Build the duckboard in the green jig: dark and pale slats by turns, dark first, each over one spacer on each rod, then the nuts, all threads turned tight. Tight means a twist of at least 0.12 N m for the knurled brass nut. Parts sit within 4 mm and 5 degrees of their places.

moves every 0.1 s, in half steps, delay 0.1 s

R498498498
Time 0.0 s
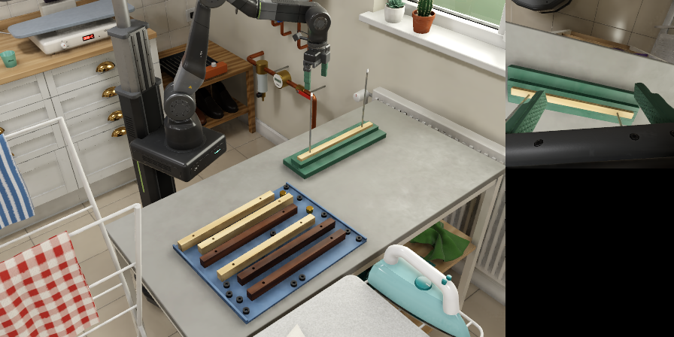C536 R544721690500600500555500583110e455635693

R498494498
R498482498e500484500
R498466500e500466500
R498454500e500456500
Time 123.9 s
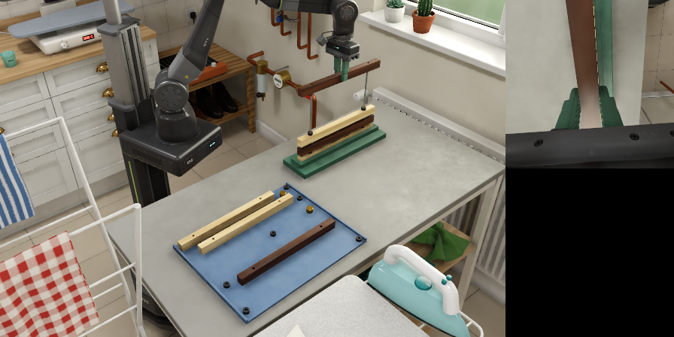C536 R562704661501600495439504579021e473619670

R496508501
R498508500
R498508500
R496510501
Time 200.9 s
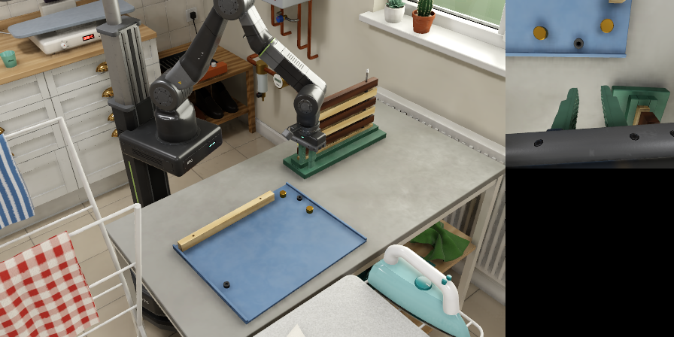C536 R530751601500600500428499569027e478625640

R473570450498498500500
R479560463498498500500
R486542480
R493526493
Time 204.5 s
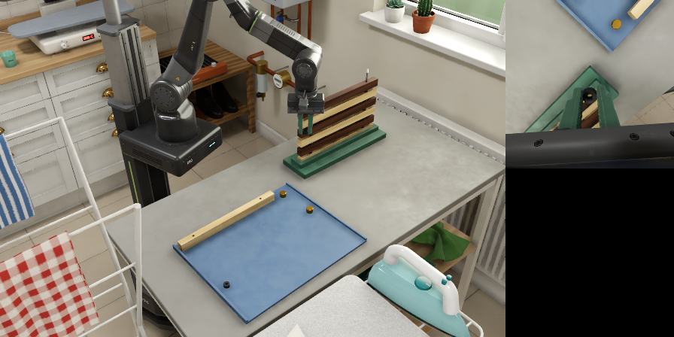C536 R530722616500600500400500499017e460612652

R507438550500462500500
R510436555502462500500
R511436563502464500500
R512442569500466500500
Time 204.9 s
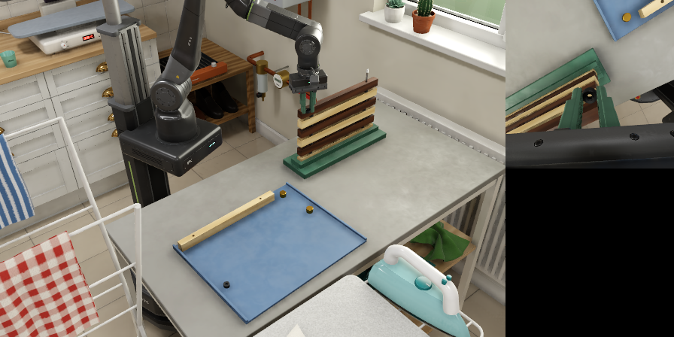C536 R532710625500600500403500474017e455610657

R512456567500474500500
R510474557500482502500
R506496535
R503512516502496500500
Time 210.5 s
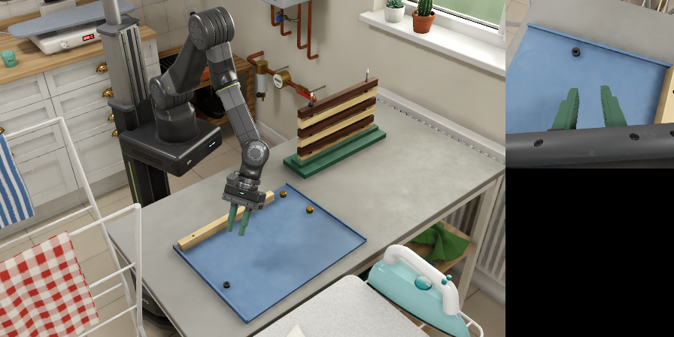C536 R475752523472580447412500547027e463634603

R475542405489514504500
R477540419491512506500
R484536436494508503500
R491530463496504501500
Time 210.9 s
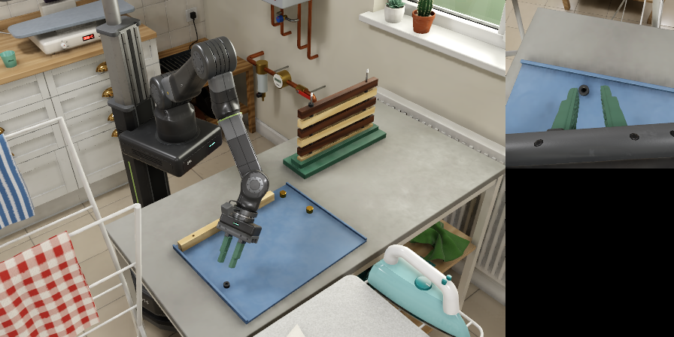C536 R470762503463576446417500556027e465649589

R498524486
R500512498
hold
hold
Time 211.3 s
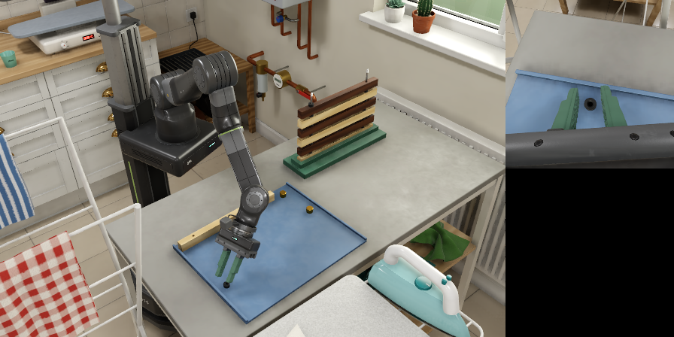C536 R469767498462575446418500558027e465656585

hold
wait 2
R503498504
R503498506
hold
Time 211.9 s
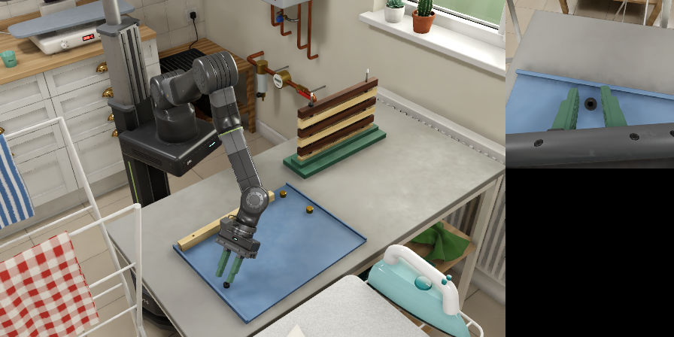C536 R469767498462575445418500558027e465656585

hold
R500510502
R500522502
R500528502
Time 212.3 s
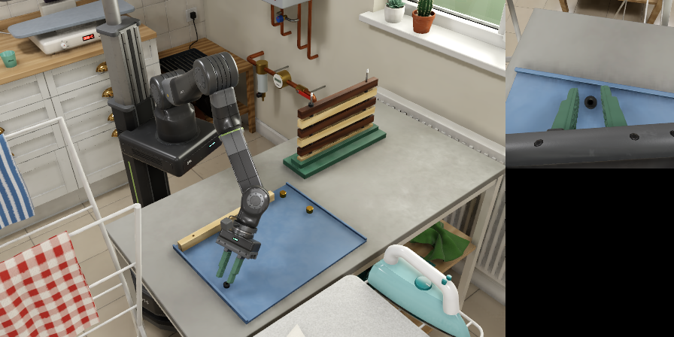C536 R469770498462575445418500557027e466657584

R500524502500500500473
R498516502
R498506502
R498502502
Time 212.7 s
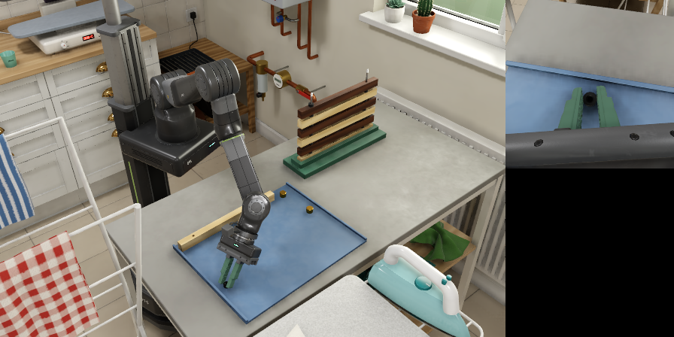C536 R469773498462575446418500557017e466660583

hold
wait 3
R500488502
R501472504
R504444511
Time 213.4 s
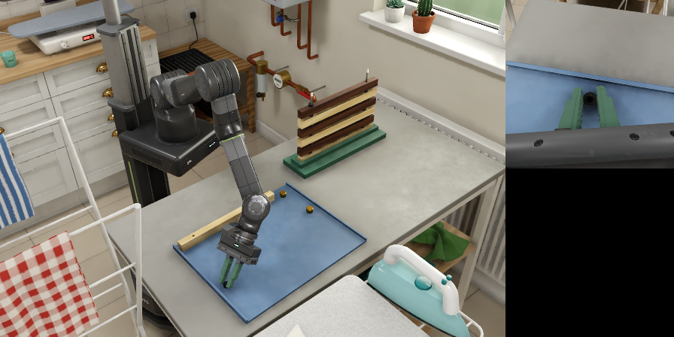C536 R469773498462575446418500557017e466660583

R512424524500498500500
R529424550500494500500
R545438571500490500500
R551448582500488500500
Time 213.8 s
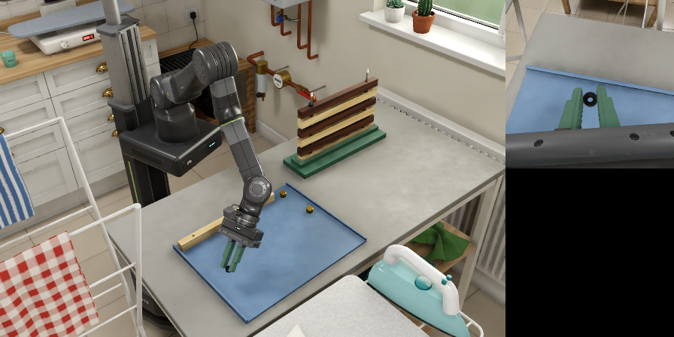C536 R472759503463575445417500556017e466649590

R552450586500488500500
R554452586500486500500
R554452586500486500500
R554454586500484500500
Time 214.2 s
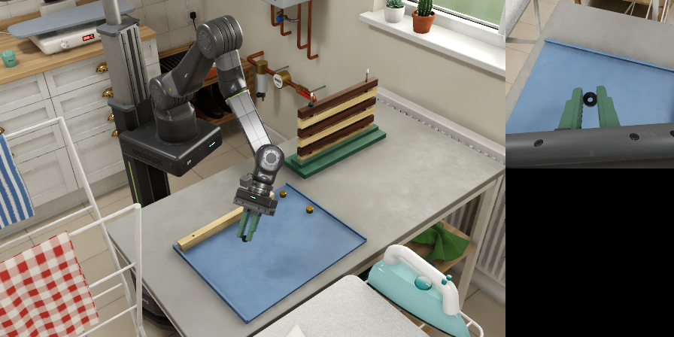C536 R486747523470574440411500546017e469634609

R554454586500482500500
R556454585500482500500
R556454585502482500500
R554456586502482500500
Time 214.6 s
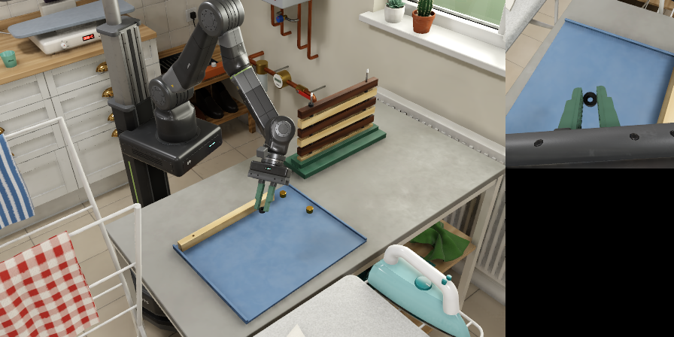C536 R496739539477574437406501535017e469627620

R554456586500480500500
R556458587500480500500
R556460587500478500500
R556460587500478500500
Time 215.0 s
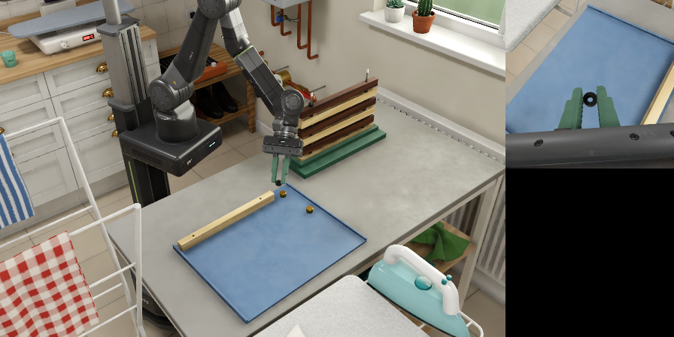C536 R509729558486574434402500521017e467620634

R557462589500478500500
R557464589502478500500
R559466589502478500500
R559466589500478500500
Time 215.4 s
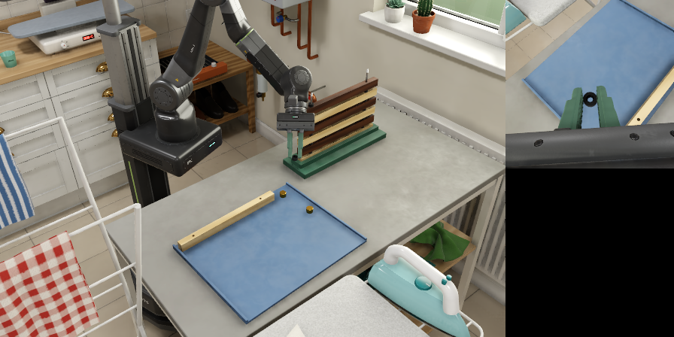C536 R521721577497574433400500505017e465615647

R559468589500478500500
R557470589500478500500
R557470591502478500500
R557472591502478500500
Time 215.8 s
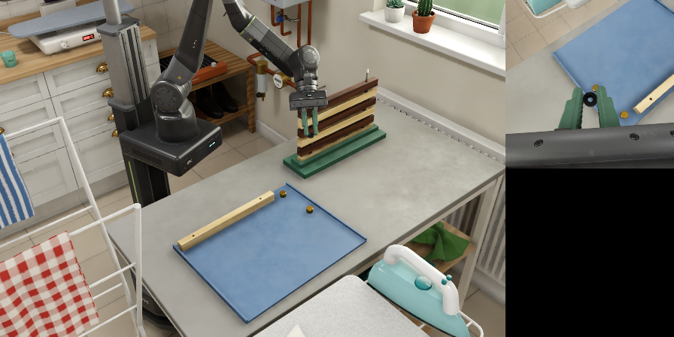C536 R535715597508574433401500488017e463613656

R557474591500478500500
R559476593500478500500
R559476593500478500500
R557478591502480500500
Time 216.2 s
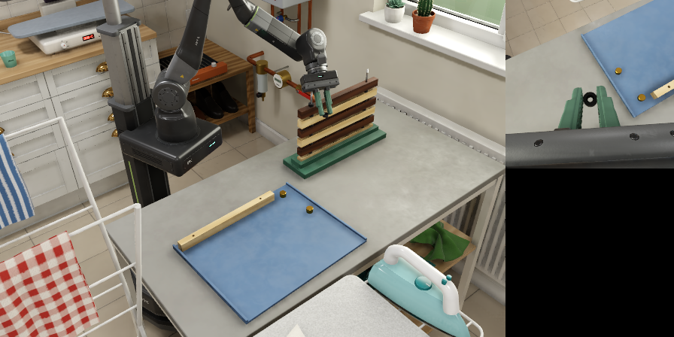C536 R548709617518574435404500472017e463613664

R557480591502480500500
R559482593500480498500
R559484593500482498500
R557484593500484500500
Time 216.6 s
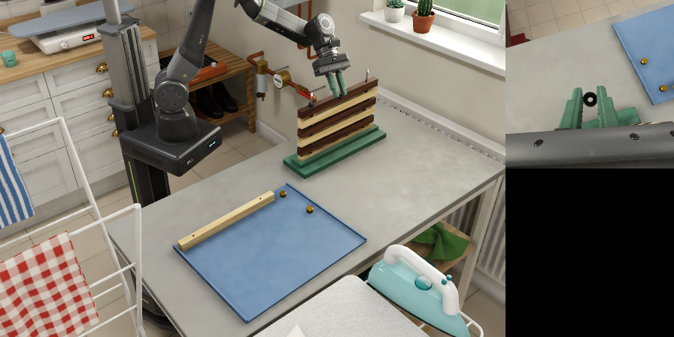C536 R561705637528574439409500458017e466615672

R557484593502484500500
R557484593502484500500
R555484592500484500500
R555484590500486498500
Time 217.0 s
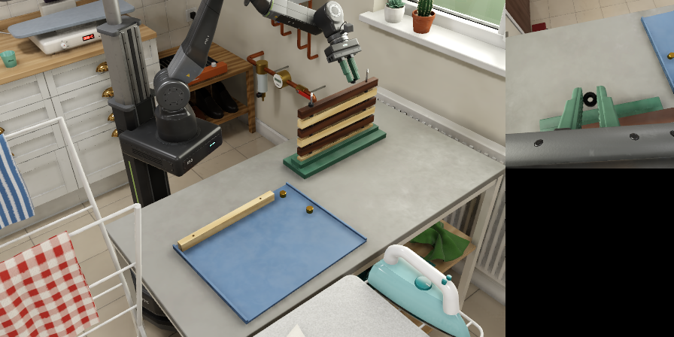C536 R574702658535575443415500447017e472619680

R552484586500488498500
R543488571500490500500
R532494553
R518506531
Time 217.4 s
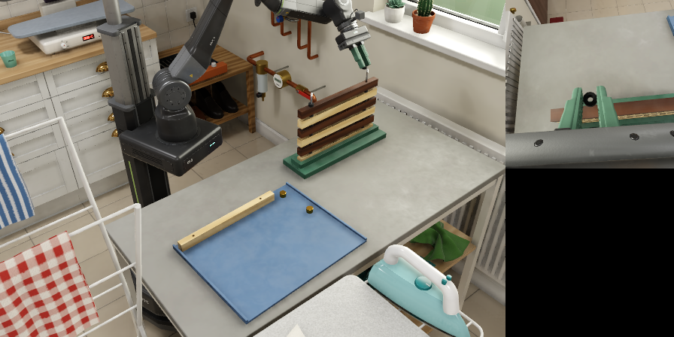C536 R586699676540574446420499440017e478625688

R506512513502498498500
R501510504
hold
hold
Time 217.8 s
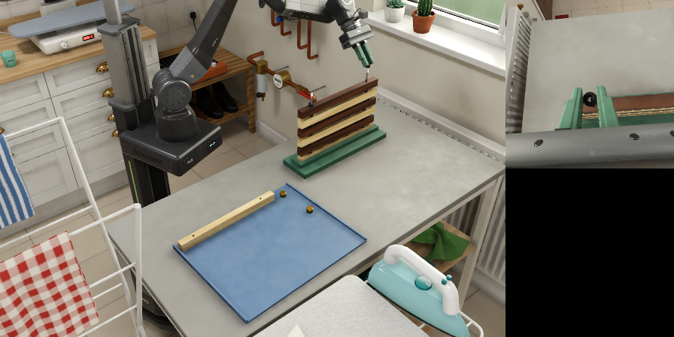C536 R588701680541574447421500439017e481628690

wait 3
R495498497
R495498495
R495496497
hold
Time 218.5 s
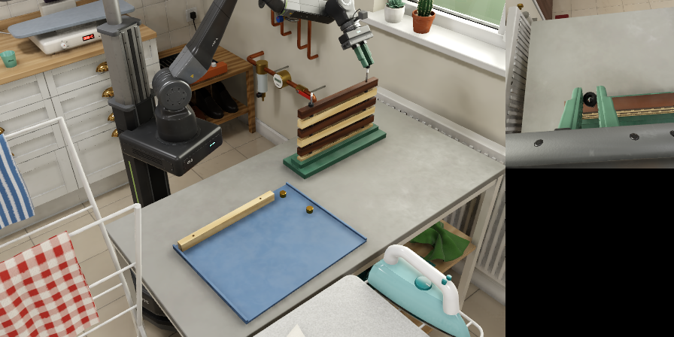C536 R588701680541574447421500439017e480627690

hold
R498504498
R500510498
R500518498
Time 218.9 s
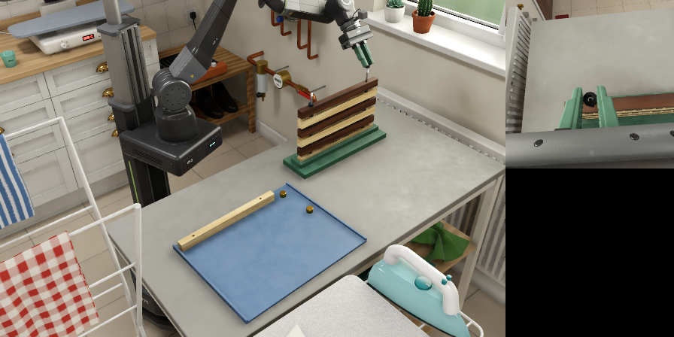C536 R588701680541574447421501439017e480627690

R498526498
R496540499
R498550498
R498542498
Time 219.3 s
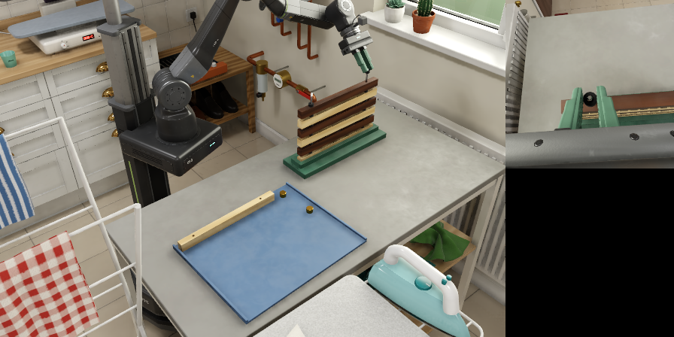C536 R588707680541574447421501439017e482629690

R498526498500500500510
R496512499
R496506501
hold
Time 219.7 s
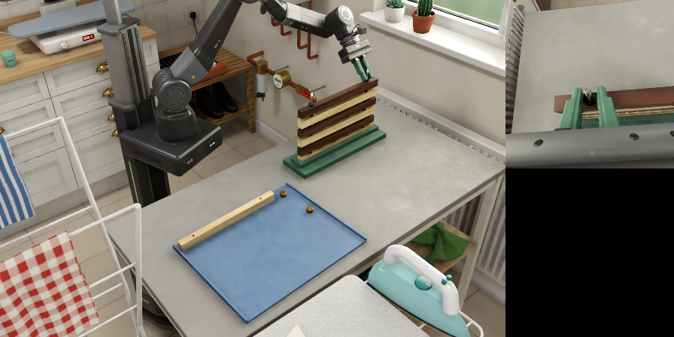C536 R588714680541574447421500439017e484631691

hold
R498498498
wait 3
R490492510
R480488522
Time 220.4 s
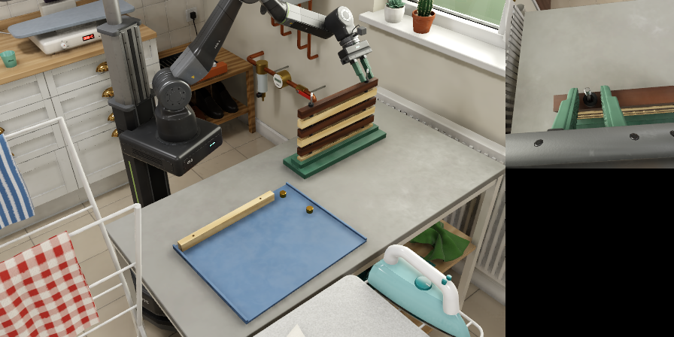C536 R588715680541574447421500439027e485631691

R467482532
R455482531500502502500
R441494511502506502500
R428512483505510503504
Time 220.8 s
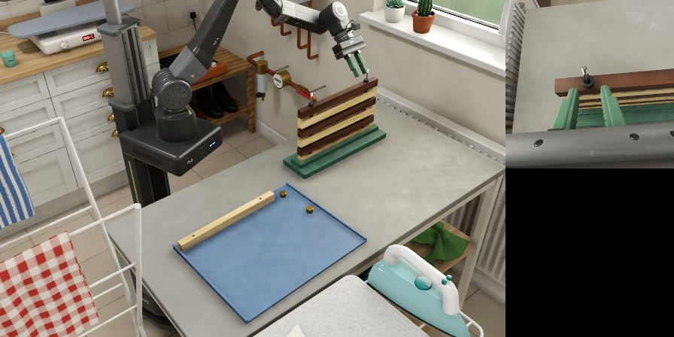C536 R582712686541574447421500439027e480628693

R416524462507516505500
R406530452507520505500
R403532448509522504500
R403530448509522506500
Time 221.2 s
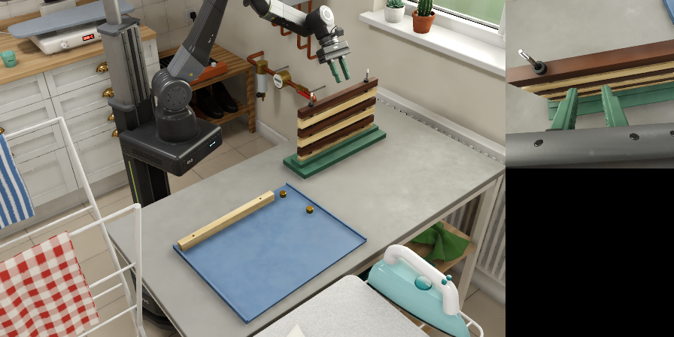C536 R565717679533578446415500448031e472622690

R403532446511524506500
R405532444511526506500
R406532442513528506500
R410532439513530506500
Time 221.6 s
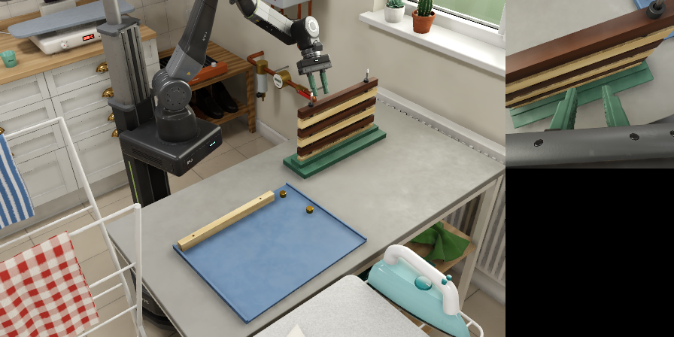C536 R545724668521583448407501464031e465616684

R411532437513530504500
R413532434515530503500
R415532432515532503500
R418532429514534501500
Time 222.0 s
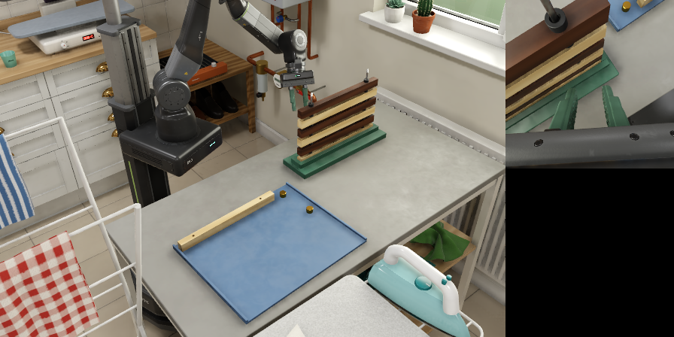C536 R526731654507588454401501485031e459612677

R424532428514532501500
R426532426516532501500
R427532424516534499500
R431530421516534497500
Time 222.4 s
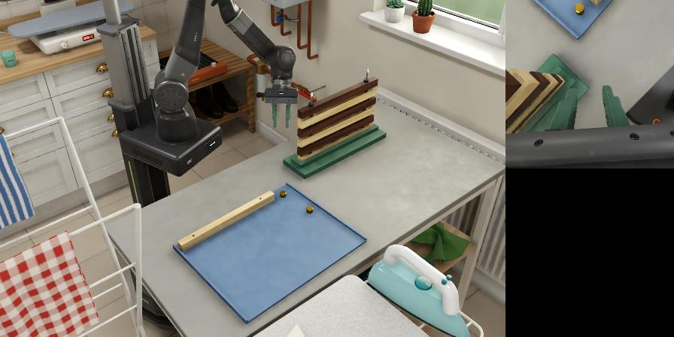C536 R509738639496593464401500510031e457610668

R434530418513532496500
R438530418513532496500
R442530415513530496500
R448528412511530496500
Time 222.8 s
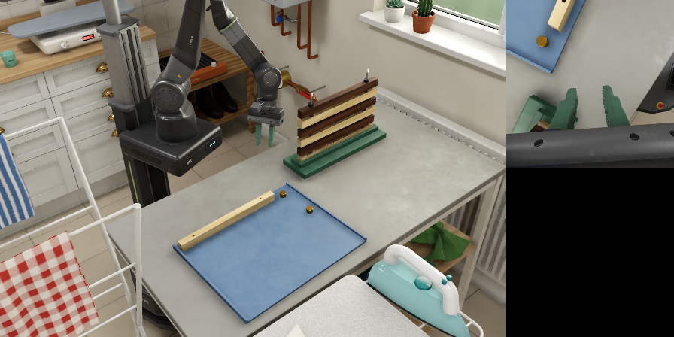C536 R495745622492597477406500534031e457610657

R450528412511530494500
R453528409511528494500
R455528407509526494500
R459528406509526492500
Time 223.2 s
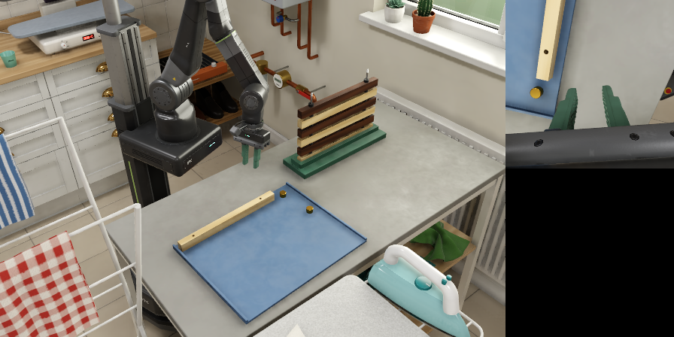C536 R484752603492599489416500554031e458613642

R461528405507524493500
R462526403507522495500
R463526405507520495500
R463526409505518493500
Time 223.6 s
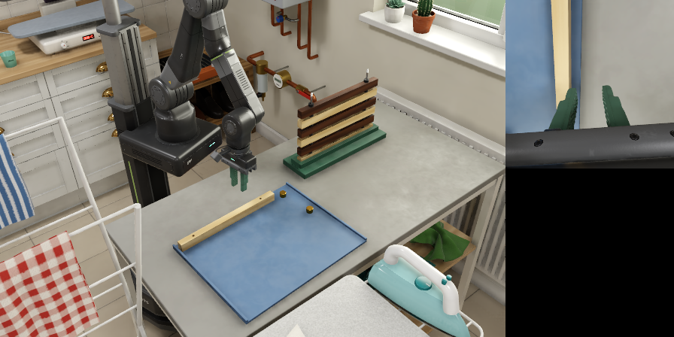C536 R475758582496600497428500569031e458619625

R468526422503514495500
R475524441502510498500
R486524466
R494520487
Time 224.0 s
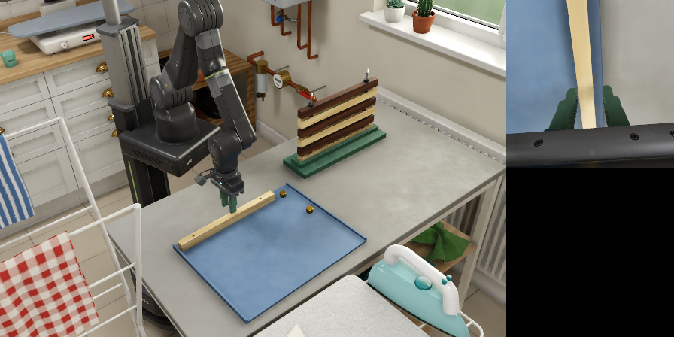C536 R468764565500600501435499576031e455625610

R498512498
hold
hold
hold
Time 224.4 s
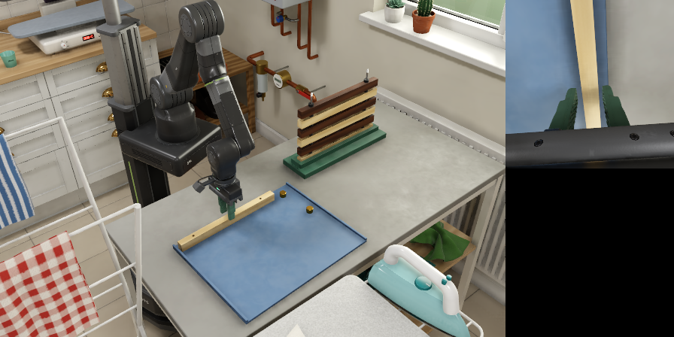C536 R468767563500600500436500577031e456628607

hold
hold
R501498506
hold
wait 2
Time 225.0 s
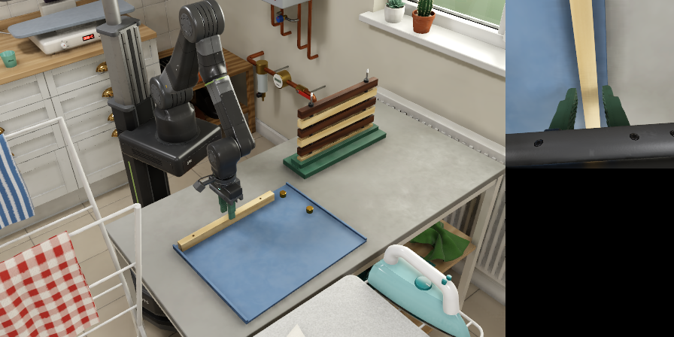C536 R468767563500600500436500577031e457628607

R500512502
R500524502
R500530500
R498530500500500500469
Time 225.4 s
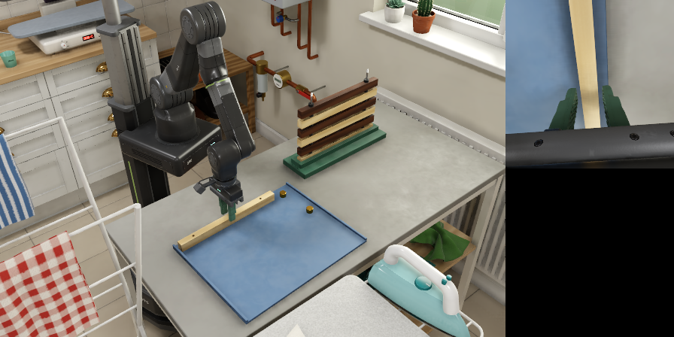C536 R468770563500600500436500577031e458629606

R498520502
R498510502
hold
hold
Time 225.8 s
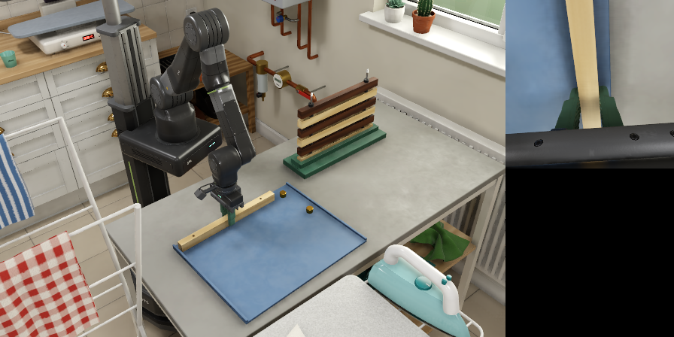C536 R468774563500600500436500577021e460632603

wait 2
R498488502
R501470504
R503438508
R511412514
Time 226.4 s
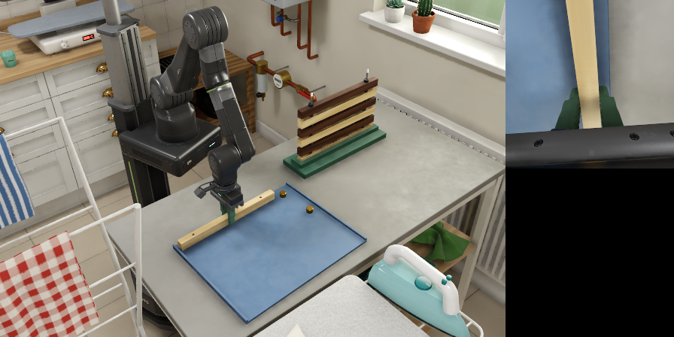C536 R468770563500600500436500577021e457628607

R526402530
R538406544
R548410552500502500500
R551414556
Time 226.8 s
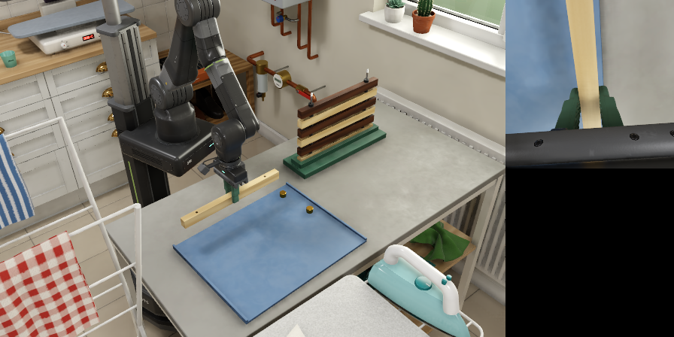C536 R473752569500600500436500577021e453619620

R553418559
R555420559500500500500
R558422561
R560426564
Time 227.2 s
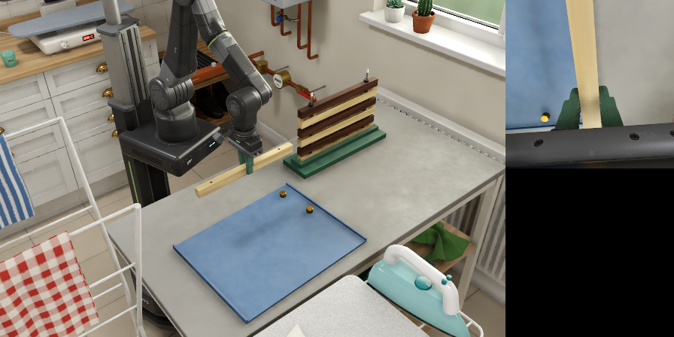C536 R485735581499600499437500577021e448611636

R563432568
R565436570500502500500
R566440571
R568444571
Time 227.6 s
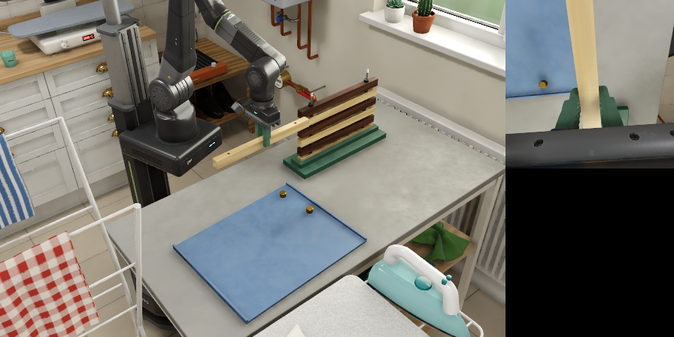C536 R500718597499600499437500578021e443607649

R570448573
R572454574500500498500
R573460578498500498500
R575464578
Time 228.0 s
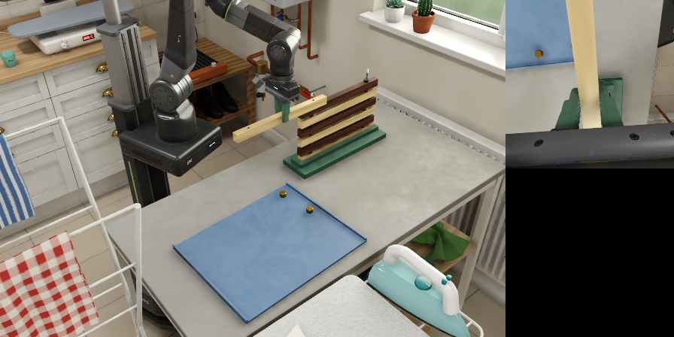C536 R513709611499600498438501578021e444606654

R575470580500502500500
R575474580500502498500
R575478580
R578482582500500498500
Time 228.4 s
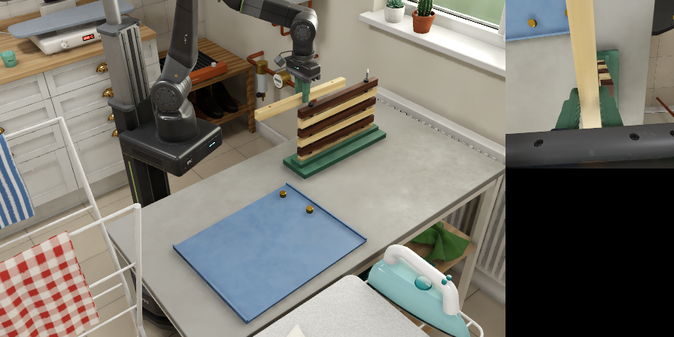C536 R530702628499600497438502579021e449608659

R578488582
R576492582498500498500
R575492578
R571492577
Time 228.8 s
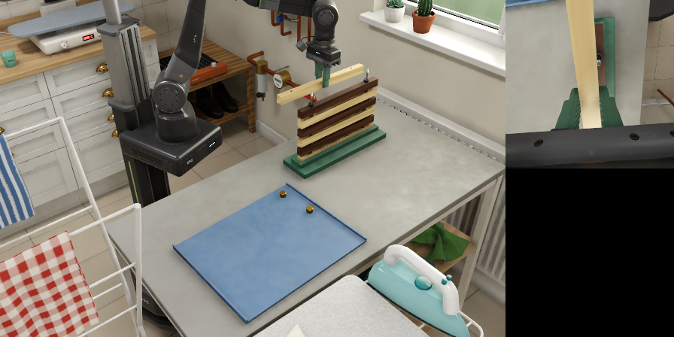C536 R547699645500600495439503579021e460612664

R560496564
R545500549500500498500
R525508528
R509512515
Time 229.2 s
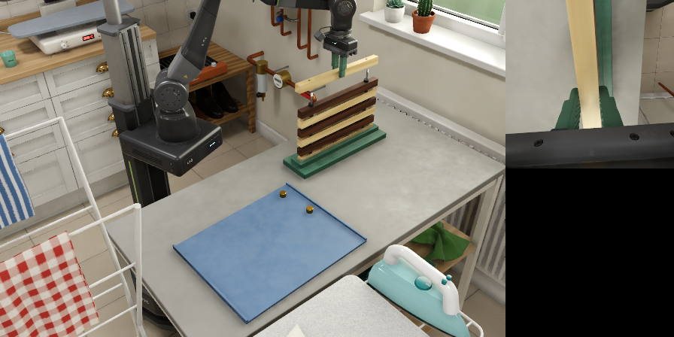C536 R560699660500600495439504579021e471617670

R501508504
hold
hold
hold
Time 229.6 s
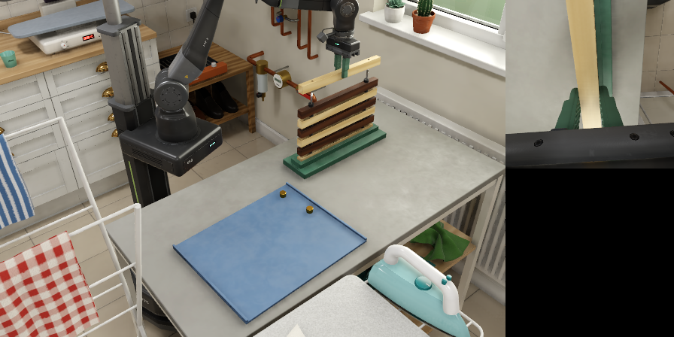C536 R562701662501600495439504579021e472618671

hold
R496498499
R495498497
R495498495
R495496497
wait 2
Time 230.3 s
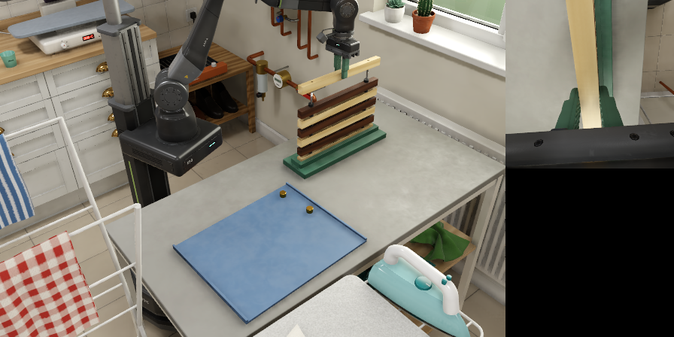C536 R562701661501600495439504579021e472618670

hold
R498500500
R498504500
R496508501500502500500
R496508501
